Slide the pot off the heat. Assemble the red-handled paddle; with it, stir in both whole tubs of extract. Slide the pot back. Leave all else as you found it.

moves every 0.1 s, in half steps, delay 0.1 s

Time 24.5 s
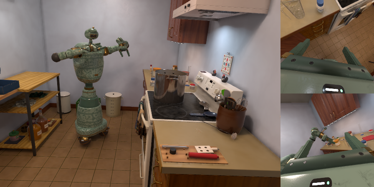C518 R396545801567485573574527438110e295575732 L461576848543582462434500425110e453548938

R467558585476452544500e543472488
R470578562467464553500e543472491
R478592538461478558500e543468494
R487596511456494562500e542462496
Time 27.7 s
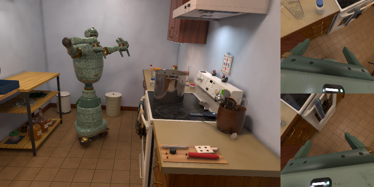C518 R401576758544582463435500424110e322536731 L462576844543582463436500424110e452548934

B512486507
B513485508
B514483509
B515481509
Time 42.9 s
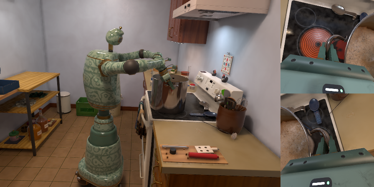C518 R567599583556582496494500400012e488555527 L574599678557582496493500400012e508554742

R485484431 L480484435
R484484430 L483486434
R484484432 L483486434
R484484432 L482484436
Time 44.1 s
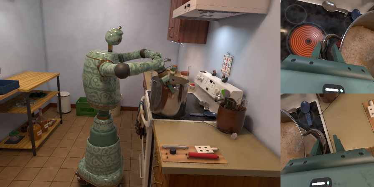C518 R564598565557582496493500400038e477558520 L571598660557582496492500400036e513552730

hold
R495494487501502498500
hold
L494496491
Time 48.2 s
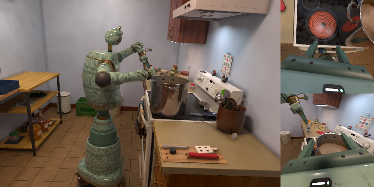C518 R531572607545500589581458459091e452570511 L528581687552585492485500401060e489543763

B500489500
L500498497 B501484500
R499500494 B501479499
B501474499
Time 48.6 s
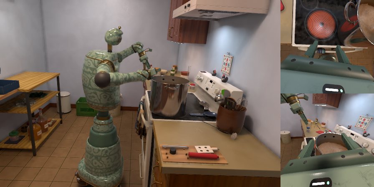C518 R532572602546500589581458459091e452570504 L528581682552585492485500401060e490543757

B501469500
B501464500
B501460499
B502457499
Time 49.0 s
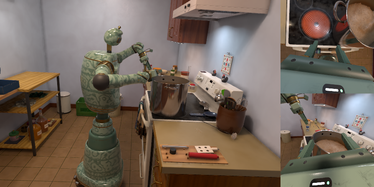C518 R532572588546500589581458459091e452570489 L529581668552585492484500401060e491543741

B502454499
B501451499
B501448499
B502447499
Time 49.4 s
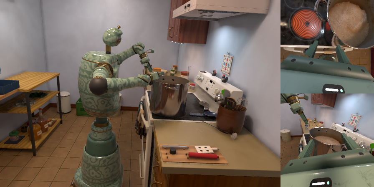C518 R533572566546500589580458458091e453570467 L530581646552585492484500401060e492543719

B502446498
B502445498
B502445499
B502446499
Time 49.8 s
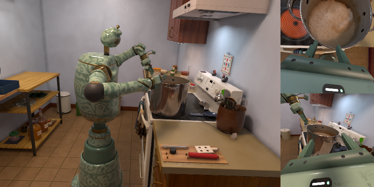C518 R534572541546500589580458458091e453570442 L532581621552585491484500401060e494543694

B502447499
B502448499
B501450499
B501453499
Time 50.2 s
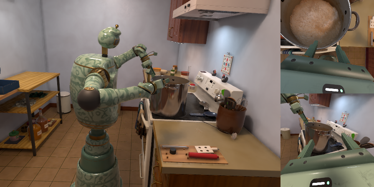C518 R535572517547500588580458458091e454570419 L533581597552585491483500401060e495543671

B502456499
B502459499
B501463500
B501467500
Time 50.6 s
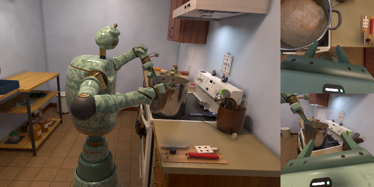C518 R536572497547500588580458457091e454570400 L534581577552585491483500401060e496543652

B501472499
B501477499
B501481500
B500487500
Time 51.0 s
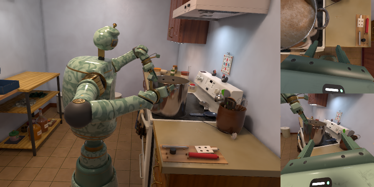C518 R536572485547500588580458457091e455570390 L534581565552585491483500401060e497543641

B500493500
B500497500
B501494500
B503487500
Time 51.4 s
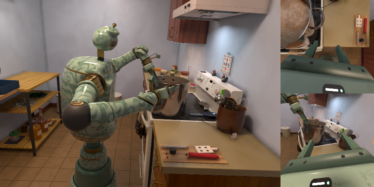C518 R536572482547500588580458457091e455570387 L534581563552585491483500401060e497543638

B506479500
B508471499
B510464499
B511458500
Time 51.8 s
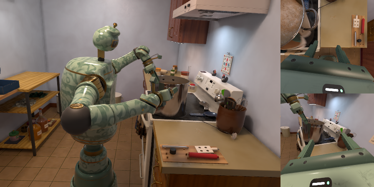C518 R539572472547500588580458457091e458570374 L537581552552585491483500402060e501543626

B512453500
B513448499
B514444499
B516441500
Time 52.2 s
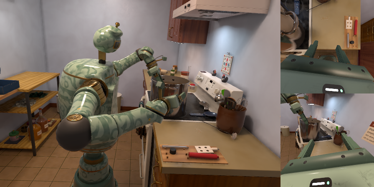C518 R544572450547500588580458457091e463570351 L543581530552585491483500402060e506543603

B516440500
B516439499
B515440499
B515442499
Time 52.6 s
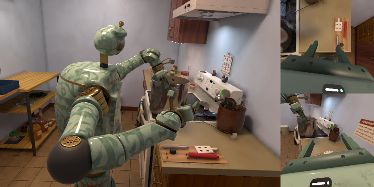C518 R552572422547500588580458457091e470570324 L550581502552585491482500402060e514543576

B515444499
B514448500
B512453500
B511458500
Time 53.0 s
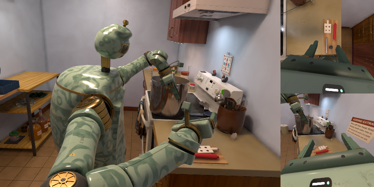C518 R558572397548500588580458457091e476570301 L556581478552585491482500402060e520543552

B509465499
B507472499
B505479500
B504487500
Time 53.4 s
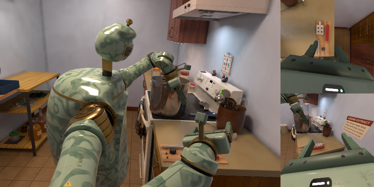C518 R562572382548500588580458457091e479570288 L560581463552585491482500402060e523543539

hold
hold
hold
hold
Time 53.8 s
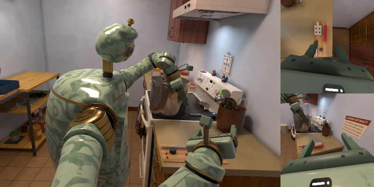C518 R562572381548500588580458457091e480570287 L561581461552585491482500402060e524543538

hold
hold
hold
hold
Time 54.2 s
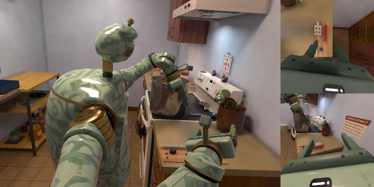C518 R562572381548500588580458457091e480570287 L561581461552585491482500402060e524543538

R500508503 L504506501502508501500
R504518505 L512514501505520503500
R507532510 L522526503508538506500
R510546517 L531538505510554507500
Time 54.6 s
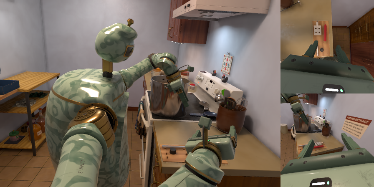C518 R563575382548500588579458457091e482570287 L562583461549586487471502404060e524546540

R512554521 L535546505510562510500
R512556521 L535546505512562511500
R510552517 L533542506511558508500
R510546514 L529536504510554507500
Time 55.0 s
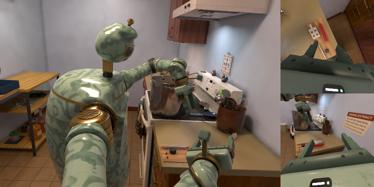C518 R565587386548500588580458457091e489572288 L570593462533591476431506427060e524554542

R508542513 L525534506510552507500
R510546514 L529538508511554505500
R510552517 L533542509513560506500
R510554517499498502500 L536546508514564508500
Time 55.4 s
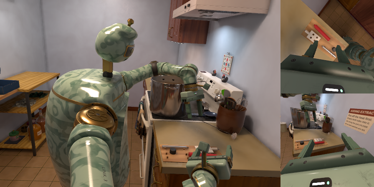C518 R568597389548500588579457457091e494581290 L577602464517595473408506462060e528556539

R508550516 L536546511514564505496
R506536512500500500500 L538546512514566500500
R503522507 L540546513514566498492
R500508503 L541544512512566494500
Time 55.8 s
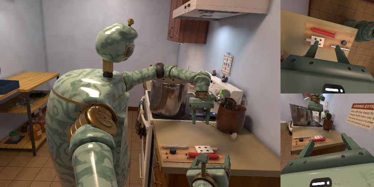C518 R570606392547500588580458457091e496589292 L586613466501598479401504512048e536558530

L542546513514568490492
L544546514514566488500
L544546514512564486500
L544546514510566485500
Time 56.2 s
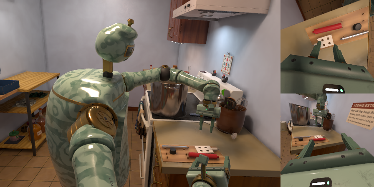C518 R570607392547500588580458457091e496589292 L595623469500599489420506559040e541560522

L545544512510566485500
L546546511513566485500
L546546511513566485497
L542542510510562485500
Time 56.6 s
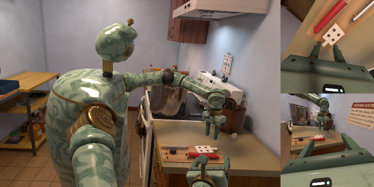C518 R570607393547500588580458457091e496589292 L606634472506600497460505591040e545565515

L539538511509556487500
L527528507507542490500
L517514504503526495500
L507506500
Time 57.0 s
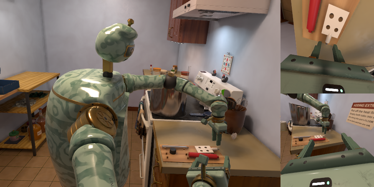C518 R570607393547500588580458457091e496589292 L613641474513599500496501600037e546568512

L501500498501502498500
hold
L499498502
hold
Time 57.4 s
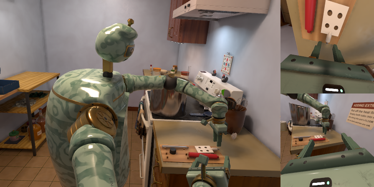C518 R570607392547500588580458457091e496589292 L614642474514599500499500600037e546569511

hold
hold
L499504502
L496512502
L495522504
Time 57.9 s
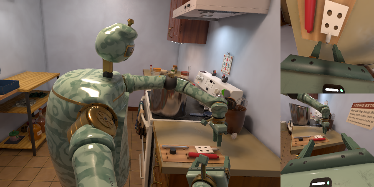C518 R570607392547500588580458457091e496589292 L614643474514599500499500600037e546569512

L495532504
L496534502
R500500500 L497530500
L497522500
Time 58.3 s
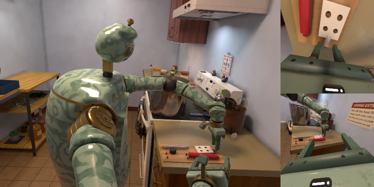C518 R570607393547500588580458457091e496589292 L613649475514599500499500600037e546573511

L500512500
L500506500
hold
hold
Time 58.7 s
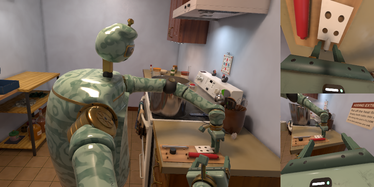C518 R570607392547500588580458457091e496589292 L613652475514599500499500600037e546574511

L499498502500500500463
hold
hold
hold
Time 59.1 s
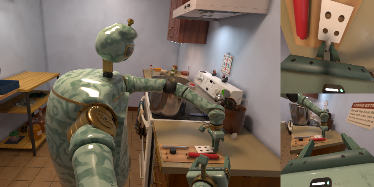C518 R570607393547500588580458457091e496589292 L613652475514599500499500600017e546574511

hold
hold
L498490499
L498478499
L497458498500498500500
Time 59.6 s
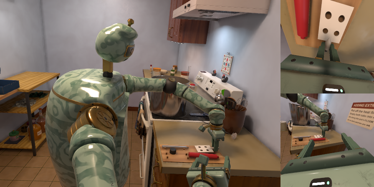C518 R570607393547500588580458457091e496589292 L613650475514599500499500600017e546573512

L494442491497494500500
L484434471493482500500
L473430449487470498500
L465430436484462498500
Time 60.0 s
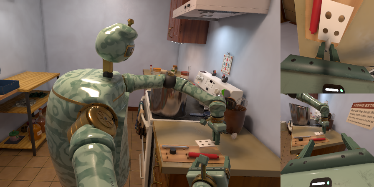C518 R570607393547500588580458457091e496589292 L609636468515599497485506599017e545565514

L462430429481458499500
L460432425481458499500
L461438423482456497500
L461444423482454494500
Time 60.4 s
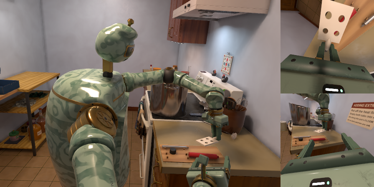C518 R570607393547500588580458457091e496589292 L601622452520597489454519587017e544559514

L461450423481454492500
L461458423483454490500
L461464423483454490500
L462468426483456490500
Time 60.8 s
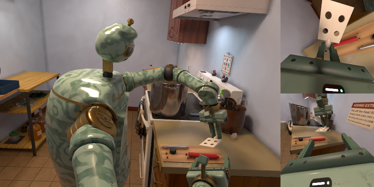C518 R570607393547500588580458457091e496589292 L593612435532594485430534562017e546555509

L464474430485460490500
L468482438492472494500
L473490449495486497500
L482496467
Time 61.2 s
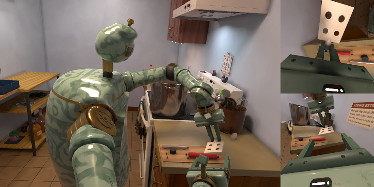C518 R570607392547500588580458457091e496589292 L586608421540590486420542543017e547552499

L488498482
L495498494
L497500498
hold
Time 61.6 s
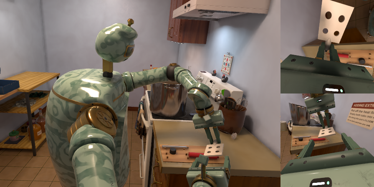C518 R570607392547500588580458457091e496589292 L584608418541590486420543543017e548552497

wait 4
R501500506 L503500500
R504500512 L504500498500502500500
R511500523e515520510 L504500498498504499500
R516500529e520530517 L502500497498504499500
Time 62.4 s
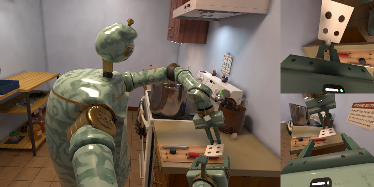C518 R571607394547500588580458457091e498591294 L585608418540590486421543544017e548552497

R519498536e527532521 L501500498
R519498538e531526522
R519498538e531524525
R517498534e527522521
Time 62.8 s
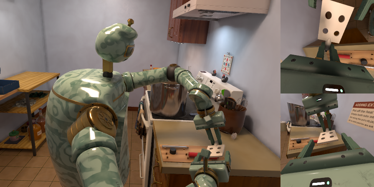C518 R575607402547500588580458457091e505597299 L585608418541590485422543545017e548552497

R513498524
R508500513
hold
hold
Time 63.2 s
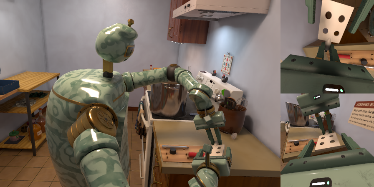C518 R578607407547500588580458457091e508599301 L585608418541590485422543545017e548552497

R497498500500500500460
R499498502500500500460
R500500500500500500460
R497500500500500500460
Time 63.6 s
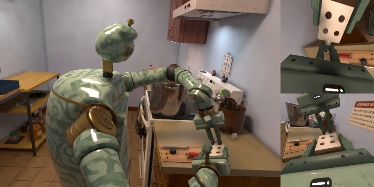C518 R578607407547500588580458457063e508599301 L585608418541590485421543545017e548552497

R497500500500500500490
R497500500500500500490
R500500500500500500490
hold
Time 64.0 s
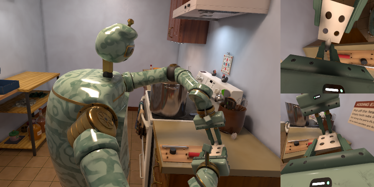C518 R578607407547500588580458457063e508600301 L585609418541590485422543545017e548552497

hold
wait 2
L500498500500500500519
hold
R497498500
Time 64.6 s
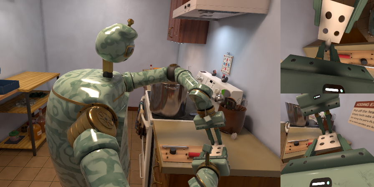C518 R578607407547500588580458457063e508600301 L586608418541590485422543545036e548552497

hold
L496494502
L490484503
L484468506
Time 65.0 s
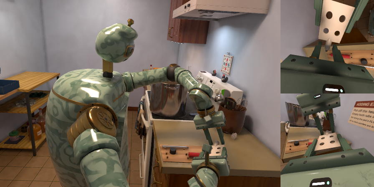C518 R578607407547500588580458457063e508600301 L585607418541590485421543545036e548551498

L476450510
R500498500496500492500 L470458525503508502500
R500498500490500483500 L466486547508522506500
R499498502479500463500 L466516569513534509500
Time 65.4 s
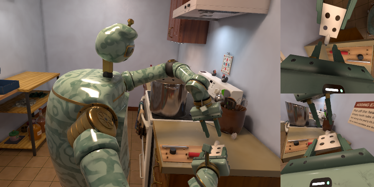C518 R578607407547500588578454458063e508600301 L579599422539591484423541549036e545546504

R499500502467500440500e492516504 L465540583515544513500
R499500502458500424500 L466552586515548513500
R499498502454500416500e491522506 L466558586517546510500
R499498502454498416500e490526507 L471558580517540507494
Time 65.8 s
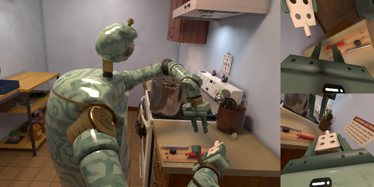C518 R578607407547500588545414476063e506603302 L572608440526595484441529576036e540550521

R500500500453500418500e487530511 L472560574517538507500
R500500500461500431500 L475562570515536506494
R497498500476500454500 L478562565515534506500
R498500499487500474500e494516505 L478562563515532503500
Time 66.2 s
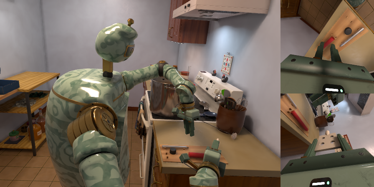C518 R578607407547500588491401505063e504609304 L566622456518598490465516592023e534555531

R500500500494500491500 L480562559514530500500
R500498500 L480560559514530500500
L480558557513530502500
L483548544510524503500
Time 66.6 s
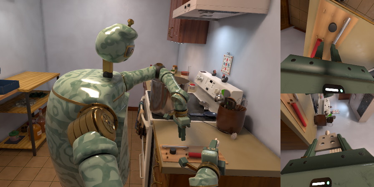C518 R578607407547500588483402509063e504609304 L562636470515599496489505599023e530559538

L490534532509516501500
L494518518506508499500
hold
L499500502500500500500
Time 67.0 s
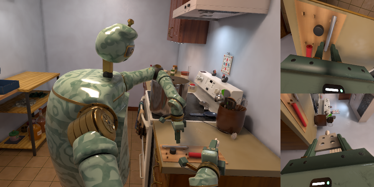C518 R578607407547500588483402509063e504609304 L560643476514599500500500600023e529561539

hold
hold
hold
L498502499
L497506500
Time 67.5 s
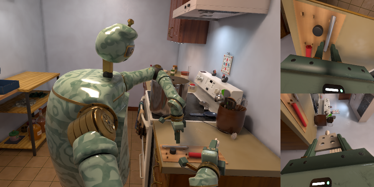C518 R578607407547500588484402509063e504609304 L560643476514599500499500600023e529561539

L494512501
L492518501
L490520503
L490520503
